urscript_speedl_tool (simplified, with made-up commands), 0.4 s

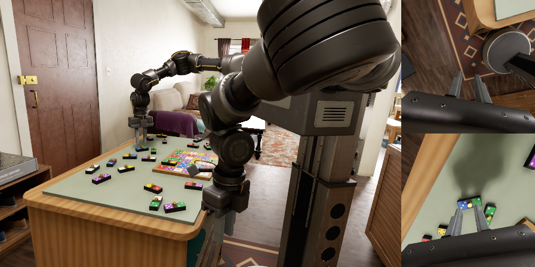R -282 347 1136, 1 100 0, 83 0 56, 26. L 68 346 454, 0 100 0, 68 0 73, 26. Base. Camera 413, 1 25 97, 100 -5 0

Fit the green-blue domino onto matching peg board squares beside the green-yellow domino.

right: speedl(in_tool([-0.001, 0.004, 0.011, 0.01, 0.00, 0.00]), a=5)
right: rq_move(194)
left: speedl(in_tool([0.000, 0.000, 0.000, 0.00, 0.00, 0.00]), a=5)
left: rq_move(195)
set_base([0.000, 0.000, 0.000])
